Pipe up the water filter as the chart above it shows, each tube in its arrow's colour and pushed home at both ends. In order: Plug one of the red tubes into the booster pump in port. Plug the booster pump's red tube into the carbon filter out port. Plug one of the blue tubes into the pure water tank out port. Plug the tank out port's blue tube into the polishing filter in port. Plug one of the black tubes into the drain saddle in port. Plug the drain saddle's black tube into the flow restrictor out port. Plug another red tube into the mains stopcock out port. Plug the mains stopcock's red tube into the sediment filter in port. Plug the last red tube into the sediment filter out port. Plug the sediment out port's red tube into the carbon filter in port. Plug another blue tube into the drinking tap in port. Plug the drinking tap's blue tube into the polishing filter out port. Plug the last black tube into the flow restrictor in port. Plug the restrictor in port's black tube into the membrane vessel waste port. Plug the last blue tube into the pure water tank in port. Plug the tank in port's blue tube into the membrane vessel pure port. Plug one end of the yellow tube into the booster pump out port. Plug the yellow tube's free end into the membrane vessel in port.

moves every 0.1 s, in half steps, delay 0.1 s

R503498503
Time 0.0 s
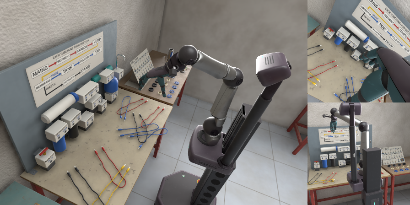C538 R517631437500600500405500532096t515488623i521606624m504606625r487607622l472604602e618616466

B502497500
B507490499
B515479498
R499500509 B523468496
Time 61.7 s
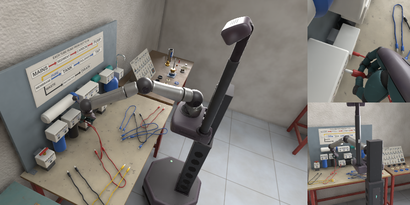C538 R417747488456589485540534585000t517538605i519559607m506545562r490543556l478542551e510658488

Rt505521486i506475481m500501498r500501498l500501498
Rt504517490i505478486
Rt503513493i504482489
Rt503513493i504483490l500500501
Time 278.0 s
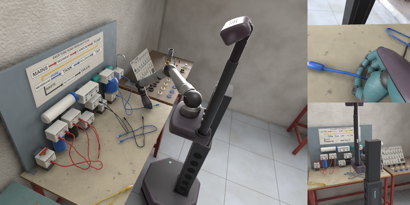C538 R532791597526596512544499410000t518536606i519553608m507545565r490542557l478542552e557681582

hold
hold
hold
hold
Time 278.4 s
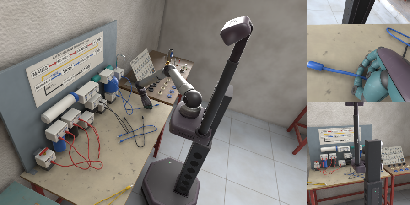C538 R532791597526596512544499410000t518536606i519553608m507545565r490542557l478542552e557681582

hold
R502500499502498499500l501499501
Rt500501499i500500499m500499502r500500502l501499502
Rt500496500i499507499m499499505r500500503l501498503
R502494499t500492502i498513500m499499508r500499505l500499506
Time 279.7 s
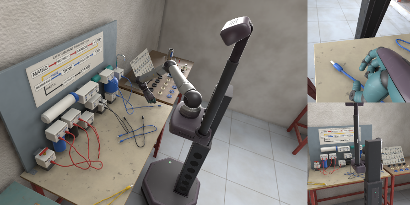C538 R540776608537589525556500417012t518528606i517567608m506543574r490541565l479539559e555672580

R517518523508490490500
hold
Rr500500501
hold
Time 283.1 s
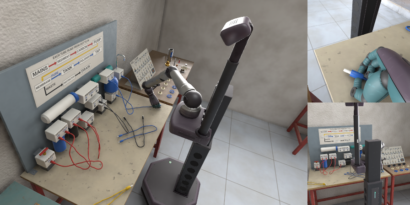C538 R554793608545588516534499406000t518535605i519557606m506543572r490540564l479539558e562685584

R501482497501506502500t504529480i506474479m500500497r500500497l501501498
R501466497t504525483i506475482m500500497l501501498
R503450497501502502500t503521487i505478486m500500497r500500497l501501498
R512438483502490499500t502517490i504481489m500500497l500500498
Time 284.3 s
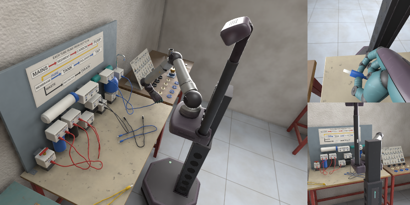C538 R548766599526587541576508436001t518535605i519557608m506544563r490542556l478541551e559648575

R416420464506420508500r500501499
R409420464504420509500
R406422466505420511500
R400422468503422512500
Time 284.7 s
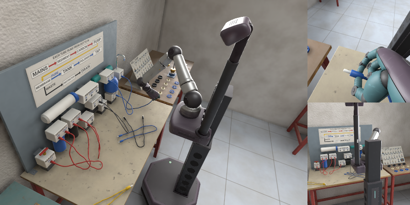C538 R534754594502587550595513472001t518535605i520557607m506545562r490543556l478541551e556635566

R399424471501422513500
R394426473500420511500
R392428474499420512500
R389430478499420512500
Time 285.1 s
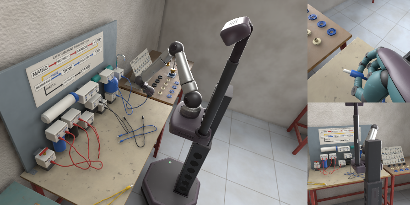C538 R517743589477586546597519513001t518535605i520557607m506545562r490543556l478541551e557626558

R384430480497420512500
R379432484496420511500
R375432486496420511500
R369436491493420510500t503518490i502482488
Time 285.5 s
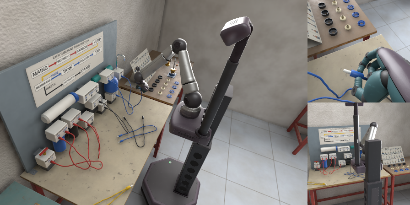C538 R498733586456585530582525551001t517535605i520557607m506545562r490543556l478541551e560620554

R363440494493420510500t503516491i502483489
R351448501491420509500t504520489i503481487
R348456509493424508500t504523486i504478484
R365470517494440507500t505525483i505476481
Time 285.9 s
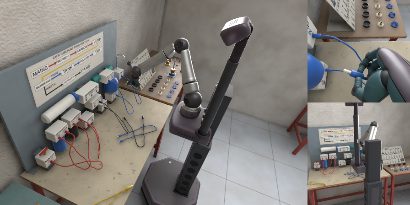C538 R477724584445583505554531578001t517535605i519557607m506545562r490543556l478541551e562621557

R393484520496458506500t505528479i506474478
R432494515497478503500t506530476i507472475
hold
Rt505527481i506474479r500501499l500501499
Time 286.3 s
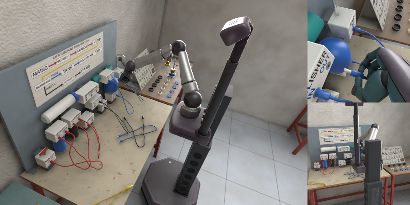C538 R460722586443582490534534588000t518536605i519558607m506545562r490543556l478541551e558627561

Rt504522485i506476483m500501498r500501498
Rt503519489i504479487l500501498
Rt503515492i504483490r500501499l500501499
Rt502513493i503485491
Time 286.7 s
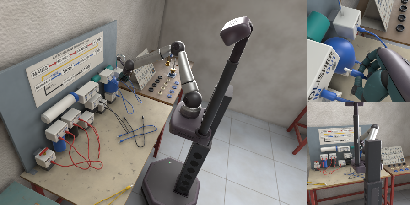C538 R459722586443582490533534588001t518536605i519558608m506546561r490543554l478543549e558628561

Rm500499501r500500501l500500501
hold
hold
hold
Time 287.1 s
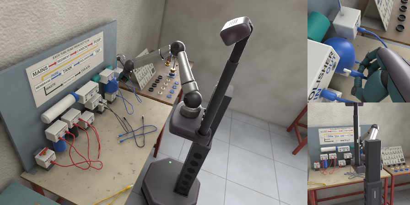C538 R459722586443582490534534588001t518535605i519558608m506545561r490543555l477543550e558628561

R491498504493500484500
R482500508489500470500
R474500510486500469500
R473502508
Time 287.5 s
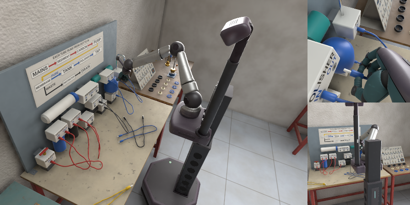C538 R458722587450586488537534587001t518535605i519558608m506545562r490543555l477543550e554632562

R478500505
R483498506
R485498505
R486500504
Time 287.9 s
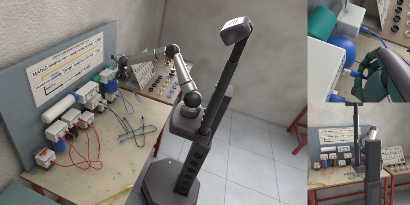C538 R455722588456588484539534586001t518535605i519558608m506545562r490543555l477543550e550635563

R491500504
hold
hold
Rt503518490i503482487m500500501r500500501l501499501
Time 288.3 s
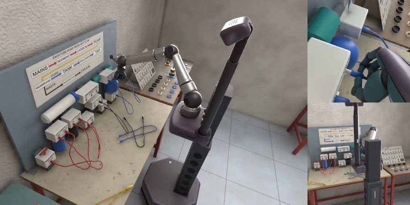C538 R453723589456588484539534586001t518535605i519558608m506545562r490543555l477543550e550636563

Rt504521488i504479485
Rt504524485i505477482
R500496500t505527481i506474478
R500492500501496502500t506530477i507472475
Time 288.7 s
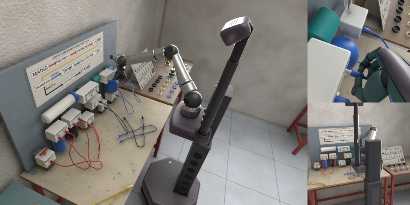C538 R453723589456588485539534586000t518536605i519557607m506545562r490543556l478542551e549636563

R498488501
R492486501501494502500t506529478
R487488501
R481490502501498502500
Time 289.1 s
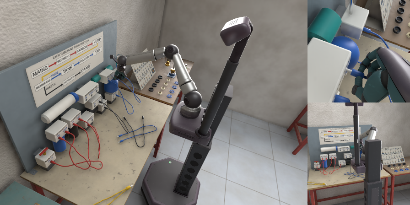C538 R453722589456588484537534586000t518537605i518559607m506545562r490543556l478542551e550636563

R477490502
R477492502
R475492503
R473492503
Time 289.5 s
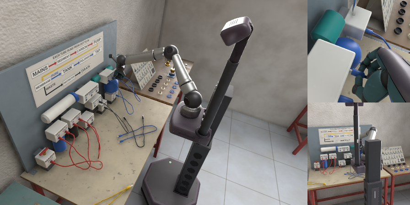C538 R451721589456588484537534586000t517539604i518560607m506545562r490543556l478542551e548637563

R469492505
hold
R476492504t507525479
hold
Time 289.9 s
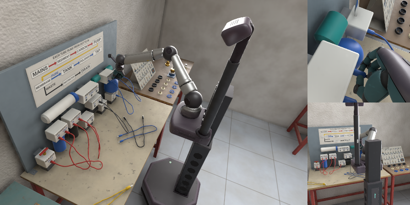C538 R449721590456588484537534586000t515540604i518561607m506545562r490543556l478542551e547639563

hold
hold
hold
hold
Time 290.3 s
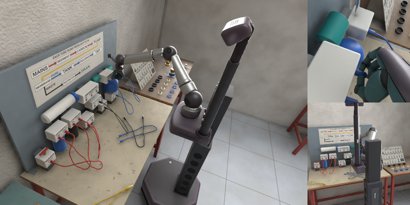C538 R449721590455588484537534586000t514540603i518562607m506545562r490543556l478542551e546639563

hold
hold
R491496500t505516489i505477487
R497498499500500500500t501503499i501495499
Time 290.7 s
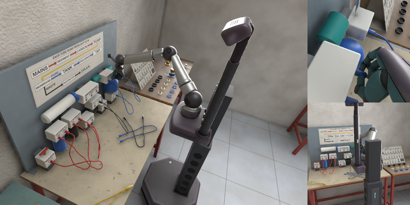C538 R449721590455588484537534586000t514540603i518562607m506545562r490543556l478542551e546639563

R499498498t500498500i500501500
R503498497t500497500i499504500
R510490498t501491500i499506499m500499502r500499501l500499501
R524480494t502488502i499506499m500499506r500500503l500500503
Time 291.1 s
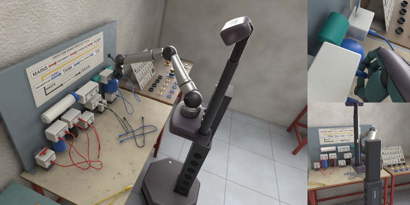C538 R448721590455588484537535586002t514537603i517565608m506545562r490543556l478542551e547638563

R552468479503504501500t503491502r500498506l501498505
R579466456507510501500i500499500m500500506r500499503l500499503
R600480420513522501500m500500506r500497504l501498505
R608502390519532498500t501500501r500499505
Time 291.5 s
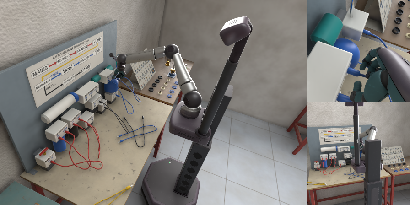C538 R455717587454588487539533586014t517527605i517569607m506544569r490541561l478540555e554629560

R605532369524542496500m500500504l501499503
R595560361526548495500r500500502l500500502e454466431
R581586363528550494500r500500501e418504440
R566608369530550493500
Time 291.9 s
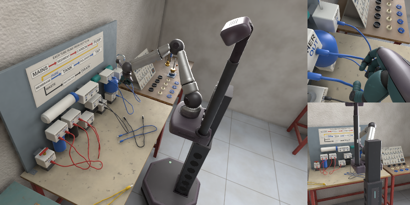C538 R471722568455589507557523579013t517527606i517567607m506544574r490540565l479539559e550621549

R550628383527546492500
R536642396526542490500
R524654412522538490500
R512664429520532491500
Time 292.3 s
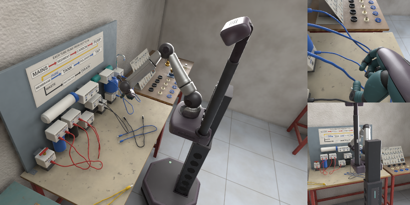C538 R478741552463588529575510565013t517527606i517567607m506544574r490540566l479539560e530634542

R501670449516526493500
R493670466513520494500
R491648480507514497500
R490616492
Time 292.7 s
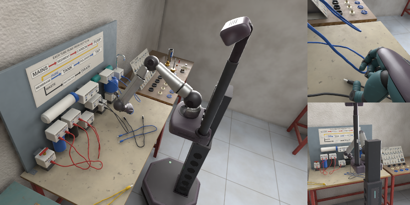C538 R478767544472587541584501554013t517527606i517567607m506544574r490540566l479539560e514657536

R495572498
R498538501
hold
hold
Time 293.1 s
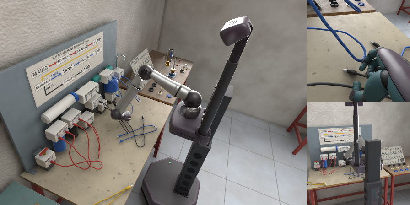C538 R477778544473586543585500552013t517527606i517567607m506544574r490540566l479539560e511665534

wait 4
R501498502
hold
hold
hold
R512518526500494500500
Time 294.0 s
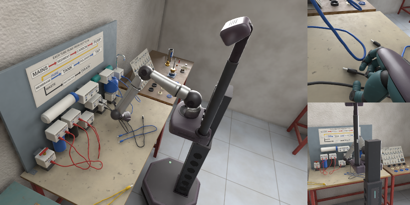C538 R477779544473586543585500552013t517527606i517567607m506544574r490540566l479539560e511665534

R521536547500488500500
R525552555499484498500
R521558547499482498500
R512552527
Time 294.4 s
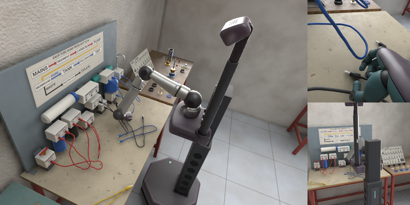C538 R479785550471587541581500558013t517527606i517567607m506544574r490540566l479539560e511668537

R509546516500492500500
R505536506
R503528503
R503518501
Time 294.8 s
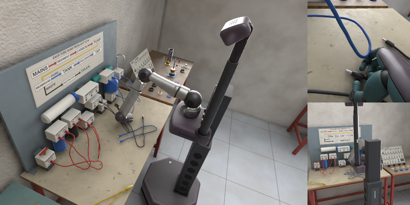C538 R480792552470587540579500561013t518527606i517567607m506544574r490540566l479539560e511672537

hold
Rt498501500
hold
Rt497501500
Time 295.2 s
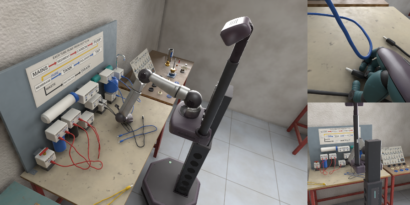C538 R480792552469587539579501561013t519527606i517567607m506544574r490540566l479539560e511673538

hold
Rt497503500i500498500
Rt498505500i500495500
R503502501502498499500t499505500
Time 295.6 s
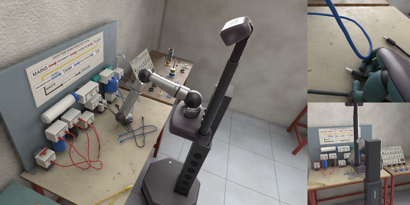C538 R480792552469587539579501561012t519528607i517565608m506544574r490540566l479539560e511673538

Ri501495500
Rt498499499i500495500
R505502502501498497500i500495500
Ri500495500
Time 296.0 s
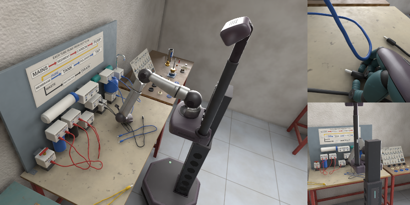C538 R480792552469587539579501561009t519528606i518560608m506544574r490540566l479539560e511673538

R503502501501498497500i501495500
Ri501495500
R502502499502498499500i500495500
Ri500495499
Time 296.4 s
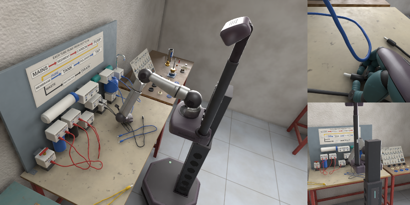C538 R480792552469587539578500562007t519527606i519554608m506544574r490540566l479539560e511672538

R504502498502496499500t498502500i500498499
Rt500517494i503486490m500500498r500500498l500500498
R504496500499500498500t502529484i506477479m500500497r500500497l501500497
R505490502499506498500t503534477i508473473m500500497
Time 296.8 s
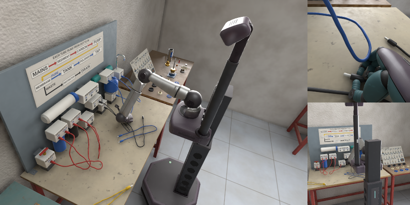C538 R480792552468587539578500563003t520530607i519553608m506544573r490540564l479539558e510672537

R508476494500508500500t503534475i508471471m500500497r500500497l501501497
R510460484t503533473i509470469m500500497r500500497
R515434465500500500500t503532474i509468468m500500497l500500498
R517412446502496499500t502529476i509468470m500500497r500500497l500500498e510430489
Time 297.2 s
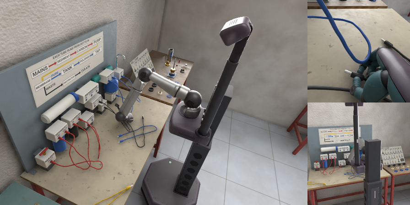C538 R481787550470587540580500561000t521535606i518557609m507544569r491540561l479540555e511669537

R511394432500488500500t501525481i508469475m500500497l500500498
R499388426500482500500t500521485i507472479m500500497r499501497l500501498
R479388424497474497500t500519487i506474482m500500497r499501497l500501498
R459396424496466495500t500522484i507472478m500500497l500501498
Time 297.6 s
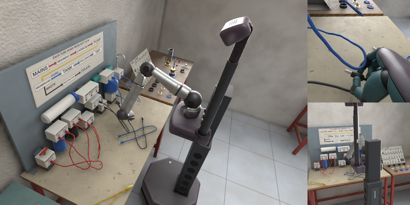C538 R481771539467587537575500567000t520535607i518556609m507544565r490541558l479541553e513655534

R442416421496460495500t501526480i508470474m500500497r500501498l500501498
R434440418498454495500t502529476i509468470m500501498
R432470412498452496500t502531473i509467466r500502499
R433496410500450500500
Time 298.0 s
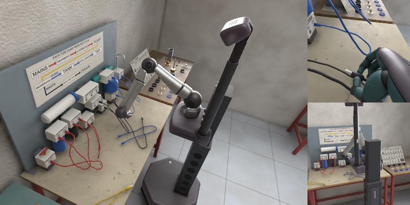C538 R472761527462589527558500581001t520535607i518556609m507545562r490542556l478542551e514648528

R441524408500450500500t502528478i509468472m500501499l500501499
R450548409501448502500t501523483i507470476m500501498r500501498
R460568406501450502500t500519487i506472481l500501498
R472582405498450501500t500516489i506475484r500501499l500500499
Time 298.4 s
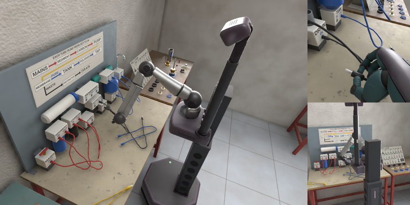C538 R463766512456588517535499594001t520535607i518557609m507546561r490543554l478543550e510653520

R483584398498450501500t500519487i506474482
R492580394498448501500t501524483i507473478m500499501r499500501l500499501
R500568388500448500500t502527479i508471474m500499502
R506554383500448500500t502530475i508469470e483546438
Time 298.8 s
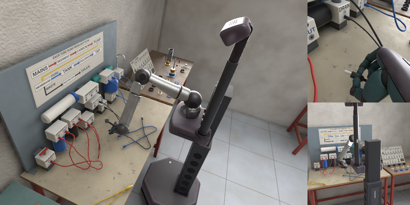C538 R460779496453588504509500600001t520534607i518555610m507545561r490543555l477542550e505662510

R512538381500448500500t503531473i509468468r500500501l501500501
R517526378498448501500t503531474
R525516377498448501500t502527479i508469473m500500499r500501500
R534510375498450501500t500522484i507471478m500501498r500501498l500501499
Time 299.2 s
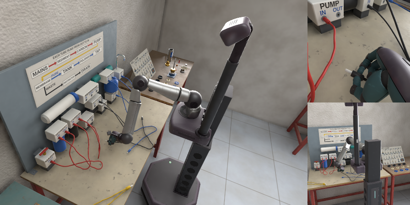C538 R462784477454588492482500598000t521535606i518557609m507545562r490543556l478542551e503666501

R542504374500450500500t500519488i506474482
R549500375500450500500t499515490i505477485r500500499
R548496388500454500500m500500501
R543496406498460501500
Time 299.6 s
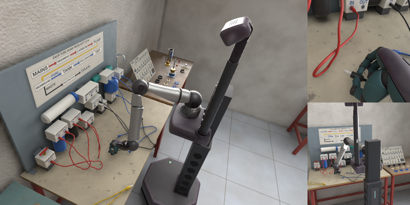C538 R468785458458589480457500590002t520533608i518555610m507546561r490544554l477543549e504667491

R532494435498472501500t500518488i505479485r500500501l501499501
hold
hold
hold
